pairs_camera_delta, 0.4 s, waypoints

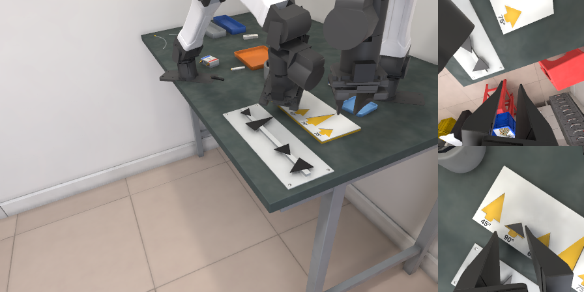R 185 -140 828, 20 51 83, 92 20 -34, 45. L 242 -71 584, 9 86 50, 98 2 -21, 27. Camera 446, -9 -79 -61

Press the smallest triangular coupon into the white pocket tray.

R: position x=+1 y=+9 z=+6 rotation rx=+0.7 ry=-0.4 rz=+0.4 | L: position x=+0 y=+0 z=+0 grip=+1
